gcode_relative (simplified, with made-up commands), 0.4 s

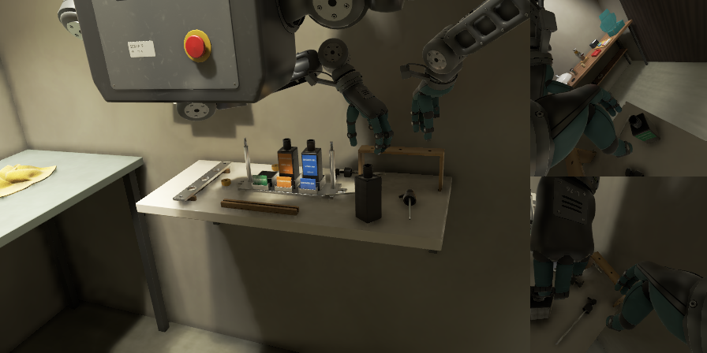R 376 -341 203, -1 -1 -100, 94 34 -1, 52, tips 15 13 124, 24 80 125, 7 80 126, -10 40 66. L 327 -219 181, 3 0 -100, 46 89 1, 62, tips 15 -8 124, 23 -85 125, 7 -85 125, -10 -40 66. Base. Camera -694 -448 545, 83 41 -38, 40 -91 -10

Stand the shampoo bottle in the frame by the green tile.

T1 G91 G1 X0.0 Y0.0 Z0.0 A0.0 B0.0 C0.0 S51.1
T2 G91 G1 X-8.4 Y-19.8 Z-10.1 A0.1 B1.3 C-9.3 S62.3
